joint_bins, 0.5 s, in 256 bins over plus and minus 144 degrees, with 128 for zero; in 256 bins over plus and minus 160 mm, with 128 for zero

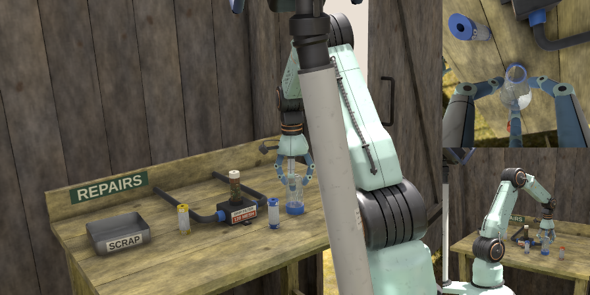R joints 37 18 100 8 54 20, 374 -285 911, -1 0 -100, 49 -87 -1, 45, tips 0 -31 146, 26 15 146, -27 14 146. Torso joints 176. Base. Camera -421 810 1426, 67 -68 -28, -72 -69 -7

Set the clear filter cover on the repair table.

128 127 127 128 130 128 107 128 117 130 138 134 130 117 135 130 128 128 128 128
